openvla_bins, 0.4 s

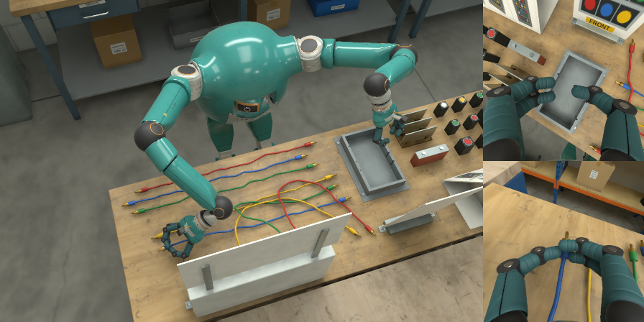R -236 275 1500, -75 57 34, -54 -82 20, 2, tips 0 -12 129, 12 1 127, -12 14 132. L 488 -73 1538, 40 65 65, -72 66 -21, 22, tips 0 20 130, 12 -19 131, -12 -19 131. Base. Camera 2390, 0 -50 -87

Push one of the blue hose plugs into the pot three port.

139 123 105 124 114 71 0 128 128 128 128 127 128 128 127 128 128 128 128 128 128 128 45 128 128 128 128 128 128 128 128 128 128 128 128
